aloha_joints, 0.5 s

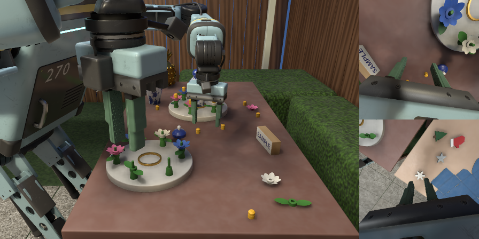R joints 129 65 -85 101 -82 104 -31, 483 -380 282, 0 0 -100, 94 -35 0, 27. L joints 116 31 -102 103 87 -78 -21, 483 121 91, 0 0 -100, -100 5 0, 62. Torso joints 403. Base. Camera 657 -695 461, -28 87 -40, 95 30 -1
[2.032, 0.541, -1.785, 1.800, 1.512, -1.358, -0.359, 0.57, 2.244, 1.126, -1.485, 1.770, -1.432, 1.816, -0.548, 0.25, 0.403, 0.000, 0.000, 0.000]

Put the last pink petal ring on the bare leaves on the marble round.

[2.019, 0.757, -1.805, 1.695, 1.520, -1.329, -0.660, 0.57, 2.244, 1.126, -1.485, 1.769, -1.432, 1.816, -0.548, 0.25, 0.403, 0.000, 0.000, 0.000]
